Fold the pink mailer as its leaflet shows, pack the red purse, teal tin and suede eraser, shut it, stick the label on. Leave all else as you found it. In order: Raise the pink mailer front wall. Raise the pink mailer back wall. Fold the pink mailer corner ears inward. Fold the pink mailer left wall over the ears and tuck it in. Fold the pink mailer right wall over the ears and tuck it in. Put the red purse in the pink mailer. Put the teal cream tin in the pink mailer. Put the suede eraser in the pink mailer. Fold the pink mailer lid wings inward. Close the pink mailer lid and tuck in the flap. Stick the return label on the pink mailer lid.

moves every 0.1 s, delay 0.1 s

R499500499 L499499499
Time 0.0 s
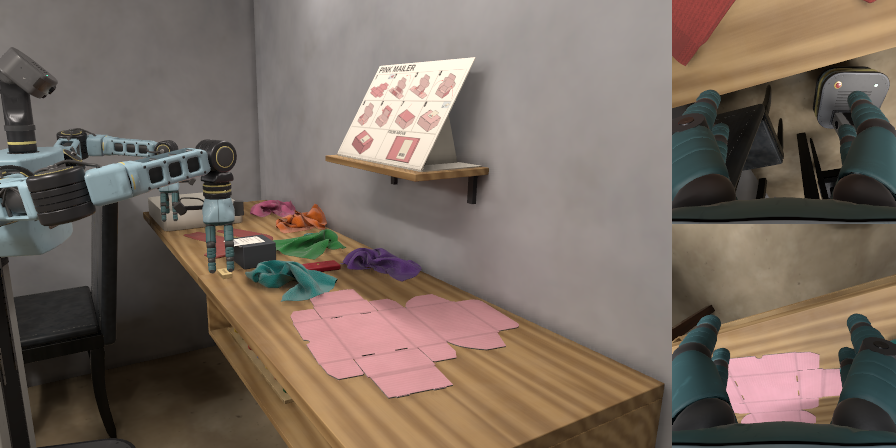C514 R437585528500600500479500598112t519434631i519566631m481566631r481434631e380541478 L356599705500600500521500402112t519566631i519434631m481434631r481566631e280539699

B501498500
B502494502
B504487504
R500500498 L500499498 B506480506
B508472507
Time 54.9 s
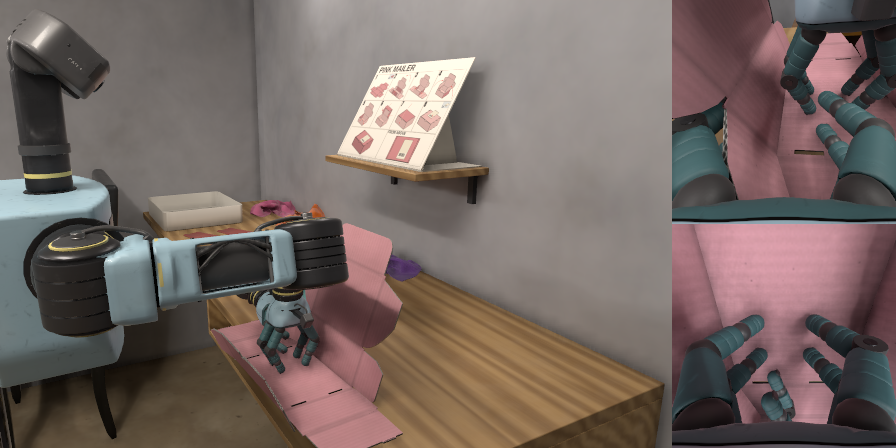C514 R476627493500600500414500448037t519475630i519527631m481528631r481475630e491550421 L479622511560527424420510441063t518539631i519459631m481461631r481542631e372592549

Rt499497501m500498501 L491508496i500503499
Ri500499501 L494513498i500504499
Rr500497501 L497515499
Rt500498501 L499515500i500505500
Rm500499501
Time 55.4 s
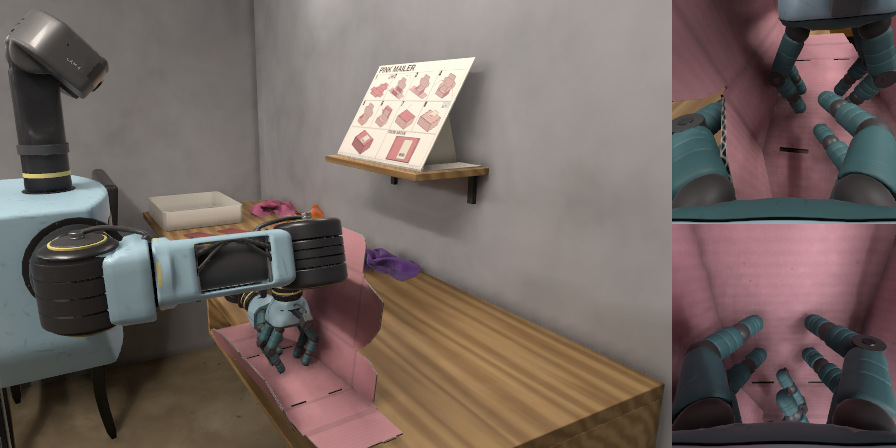C514 R475627493500600500414500448037t518473631i519526631m481526631r481474631e491550421 L476623510564525427423511437063t518539631i519459631m481461631r481538631e367592548

Li500505500
Li500505500r500502500
Li500505500
Ri500502502m500501502 Lr500503500
Li500505500
R502509501t500505500i500497501m500497501r500504500 Li500506500r500504501
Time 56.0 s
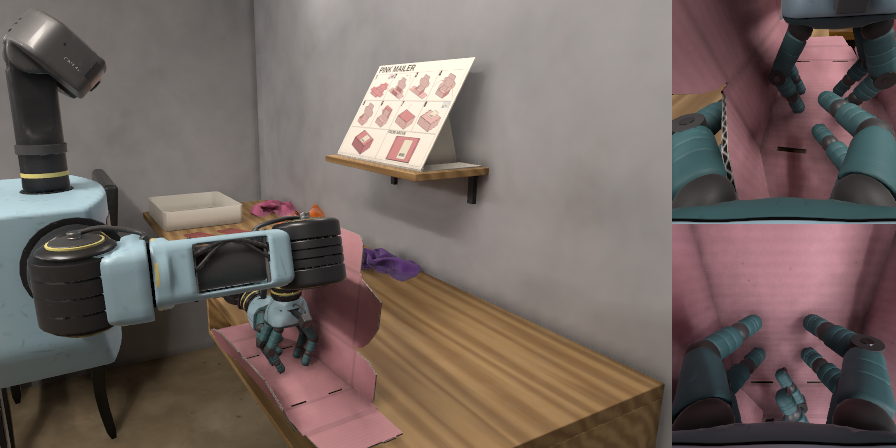C514 R475627493500600500414501448037t518472631i519525631m481525631r481473631e491551421 L476623510564524427423508436062t518539631i519460631m481461631r481537631e367593548

R501501500t500510497i500486496m500486496r500515496
R501491498t500521493i500471488m500471488r500530489 Lr500504501
R504482490502500500500t500525490i500463481m500462481r500536482 Lr500504501
R506475478504500502500t500495503i500509503m500508503r500492503 Lr500504501
R510478462506500503500 Li500504500
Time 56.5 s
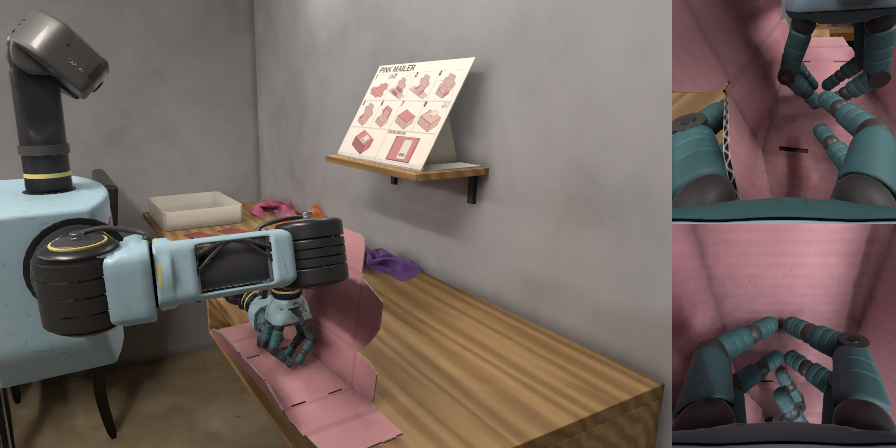C514 R475625492500600500414500448000t518491626i519502623m481505625r481494625e491550420 L477623510563524427423507436061t518539631i519462631m481461631r481539631e367593548

R510485465505500503500
Rt500495501
hold
R501500497500500501500m500502500 Li500504500
hold
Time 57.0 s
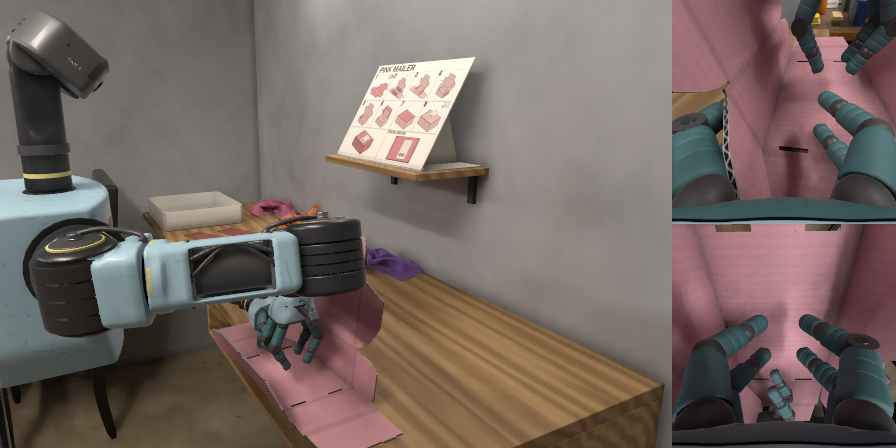C514 R478619482497600506415501448028t518478631i519522631m481521631r481478631e496547406 L477623510563524427423507436061t518539631i519462631m481461631r481539631e367593548

Li500503500
hold
L501500500500500500500
hold
hold
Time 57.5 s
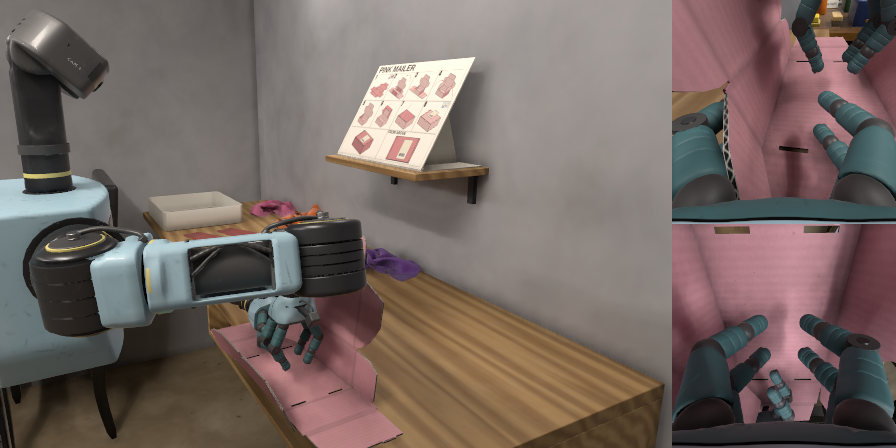C514 R478619481497600506414501448028t518478631i519522631m481522631r481478631e496547406 L477623510563524427423507436061t518539631i519461631m481461631r481539631e368593548

hold
L498500498
Li500502500r500498500
R499501502 L499503499502500499500r500497499
R496503513498500499500 L498508499504500498500i500501500r500496499
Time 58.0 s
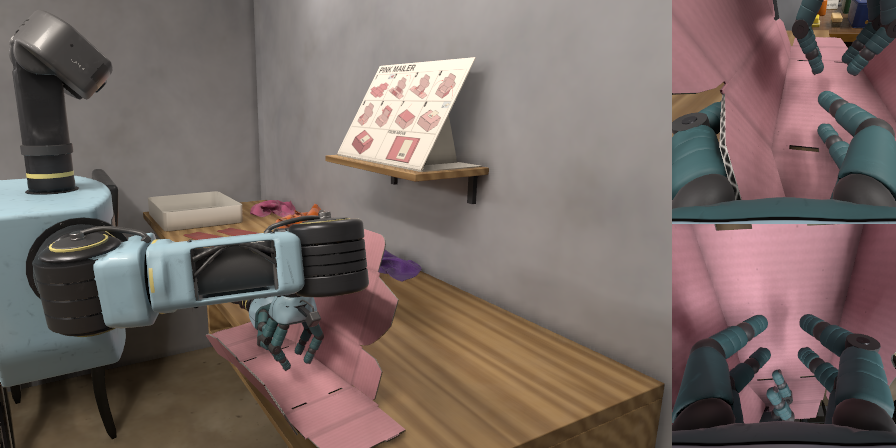C514 R478619482497600506414500448028t518478631i519522631m481522631r481478631e496547405 L477623510563524426423507436060t518539631i519462631m481461631r481544632e367593548

R496503514 L497512498505500497500r500495499
R502499493501500500500 L496513499505500497500r500494500
R513495465506500503500 Lr500494500
R524493444510500506500e509499423 Lr500495500
R533494437512500508500e503503408 Lr500495500e499501499
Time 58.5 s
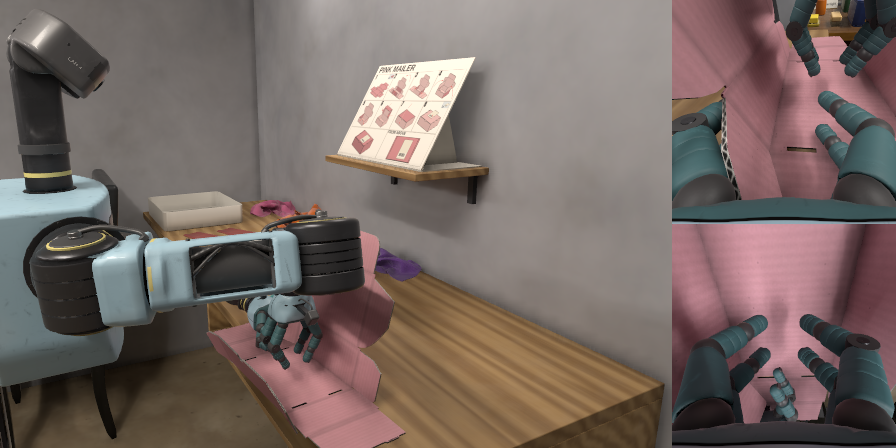C514 R478619481497600507414501448028t518478631i519522631m481522631r481478631e496547405 L476623510564524427423509436062t518539631i519461631m481461631r481541631e367593548

R540497438515500509500e494509405
R546500441516500510500e485512409 Lr500495501
R551503443517500511500e478513419
R554504449517500511500e477513437 Lr500494501
R560504463515500509500e483510460 Li500503499
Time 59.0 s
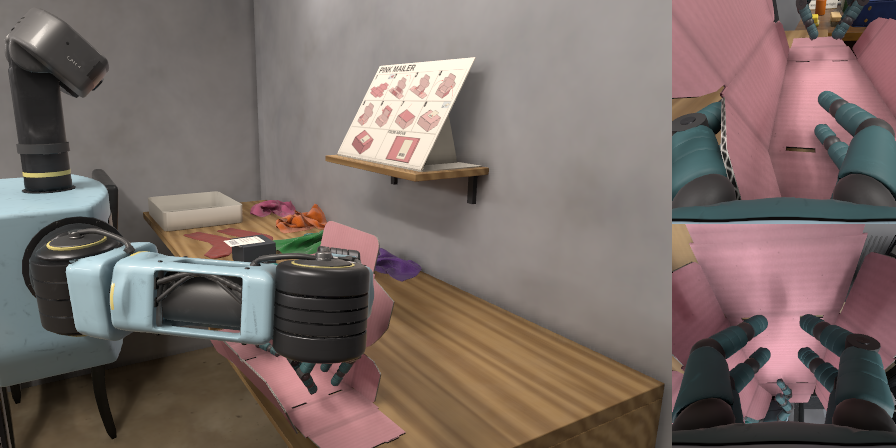C514 R492617460486596524414501448028t518478631i519522631m481522631r481478631e494550369 L476623510563524426423508436062t518539631i519460631m481461631r481540631e367593548

R565504479513500507500
R567504499509500505500 Li500504499
R563505517506500503500
R549504535
R529504542502500500500
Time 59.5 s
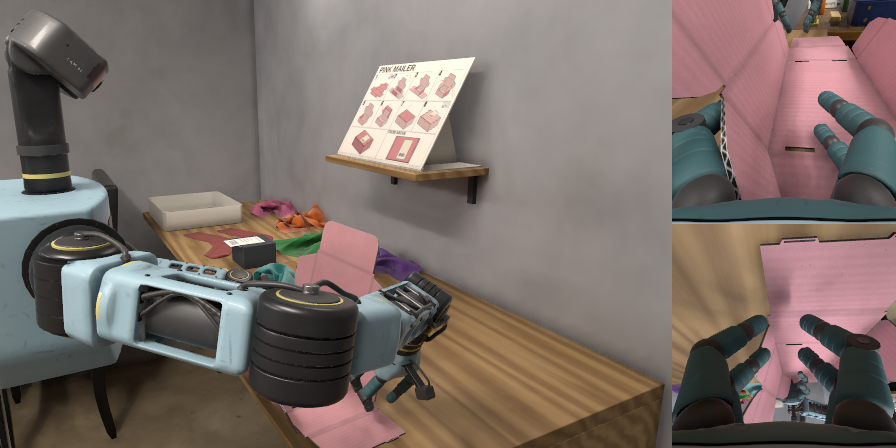C514 R518619450475587542414500448028t518478631i519522631m481522631r481478631e492554364 L476623510563524426423508437062t518539631i519460631m481461631r481540631e367593548

R501503535e508501527 Li500504500r500494500
R478502520501501498500
R461502505505502495500 Li500505501
R453503497509504491500
R450504497514506484500 Lr500493500
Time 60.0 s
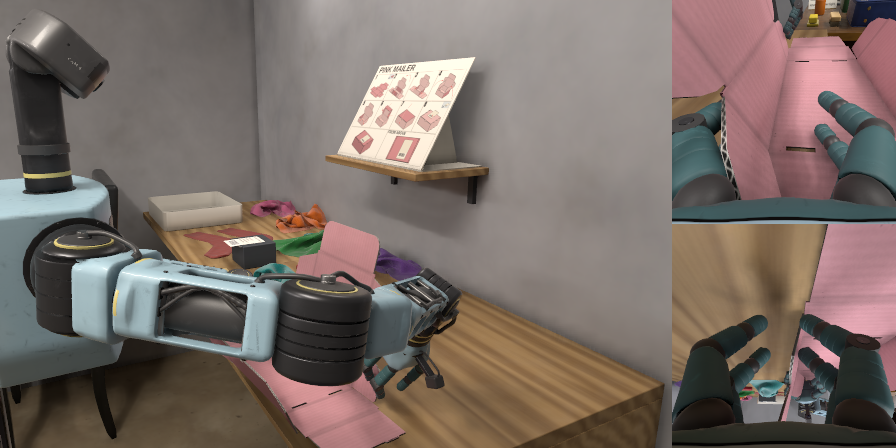C514 R519620460476586544414503449028t518478631i519522631m481522631r481478631e495556372 L476623510563524426423508437062t518539631i519460631m481461631r481540631e367593548

R449503504516507479500
R452501516515507476500
R458498527513506478500r500503499 Lr500493501
R468496535510504484500r500506499 L500512502i500502500
R479496536506502489500r500509499e510505520 Li500500499
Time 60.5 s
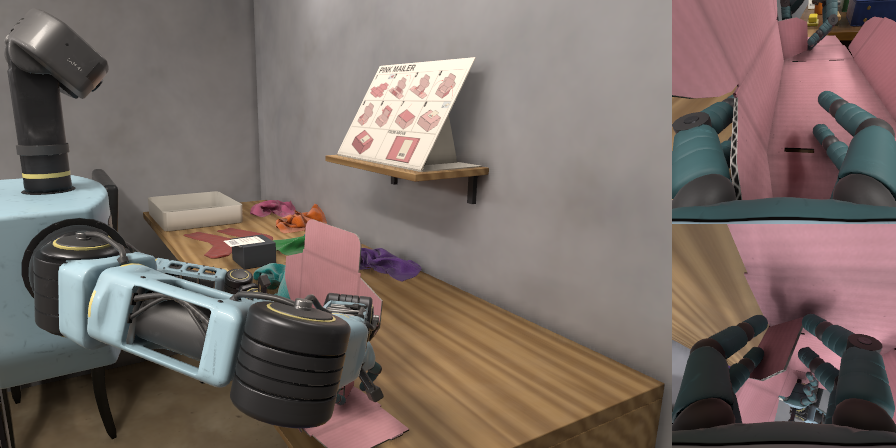C514 R502621462504580560415534460030t518478631i519524631m481522631r481471632e489556358 L476623509563524426423508437058t518539631i519464632m481461631r481538631e367593548

R484498529r500516498e510502520 Li500499499
R495498510499498499500r500512498e505495510 Li500498500r500497501
R501493482493497508500e496488489 Li500498500r500498501
R503488459489496516500r500503499e488483474 Li500497500
R500487445488497523500r500500499 Lr500499501
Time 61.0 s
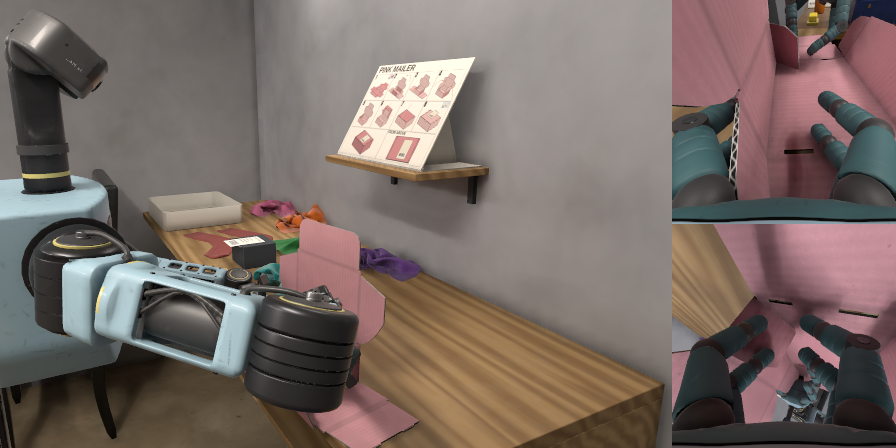C514 R497620469511578562417541463028t518478631i519522631m481523631r481483630e491556362 L476623510563525426423508437059t518539631i519463631m481461631r481536631e367592548

R495490439490499526500r500498500 Li500498500
R491496436492503528500r500495501 Lr500500501
R487500436494506528500 Li500499500
R482504437496507527500r500496501 Li500499500r500501501
R475507441498505523500
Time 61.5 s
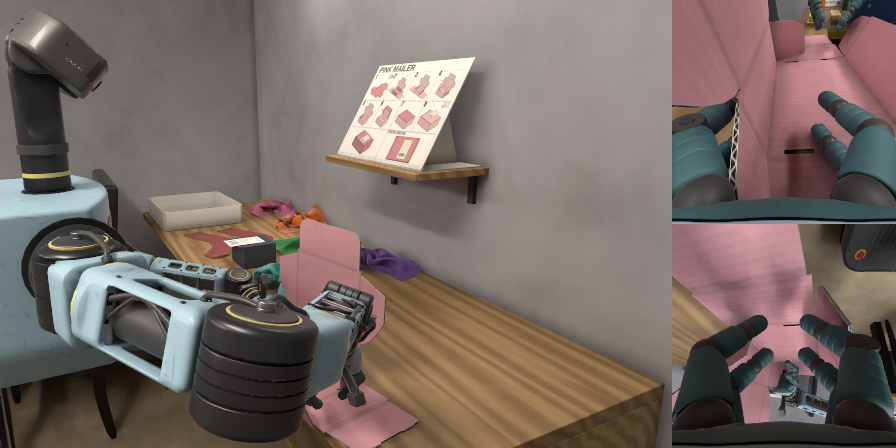C514 R494617446485584552408508460028t518478631i519522631m481523631r481480630e481552346 L476623510563525426423509437062t518539631i519461631m481461631r481537631e367592548

R465509449500502516500 Lr500502500
R456510458501498508500
R452511468502496503500 Lr500503500
R454512482501494499500 Lr500503501
R465514503499492495500
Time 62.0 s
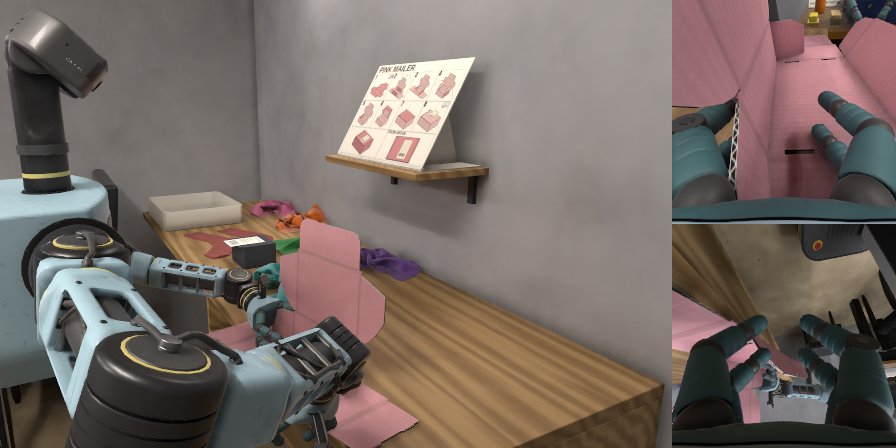C514 R482619427471580552407490464028t518478631i519522631m481522631r481478631e465552332 L476623510563525427423509437062t518539631i519460631m481461631r481537631e367592548

R480513521497491493500 Lr500504501
R499508529497493494500
R514502529498496496500 Li500500501r500505501
R523498526498499498500 Lr500505501
R525496525497501499500 Li500501500r500505501
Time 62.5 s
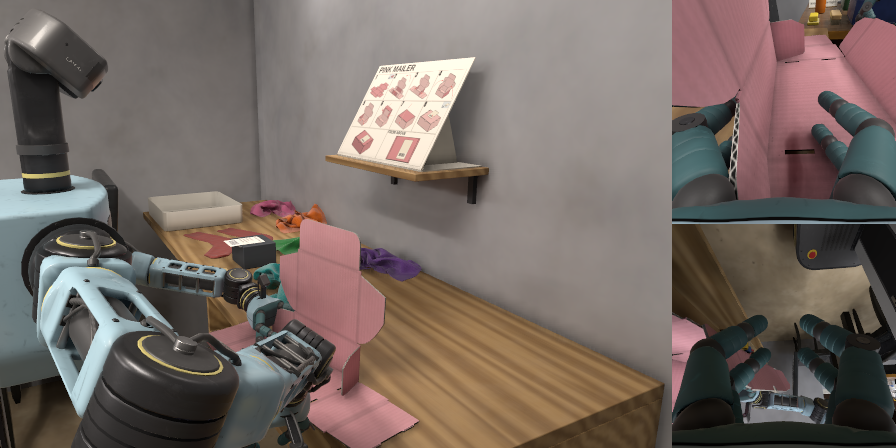C514 R473623431471583548411495455028t518478631i519522631m481522631r481478631e469553335 L476623510563525427423509437062t518539631i519460631m481461631r481537631e367592548

R522496530495504500500e531500527 Li500501500r500506501
R514495533492508500500e532497531
R498493530489511500500
R484492526487511499500 Li500501500r500507501
R478493526487508497500
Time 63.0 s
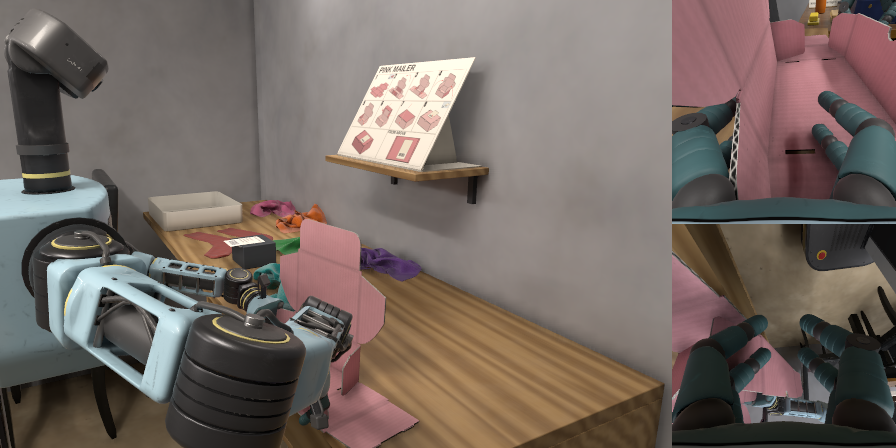C514 R480622440474586544409493459028t518478631i519522631m481522631r481478631e481553346 L476623510563525427423509437062t518539631i519461631m481461631r481537631e367592548

R479495529489505496500r500499501 Lr500507501
R485498534
R489499535496501498500 Lr500508501
R492500532r500499500
R494500526
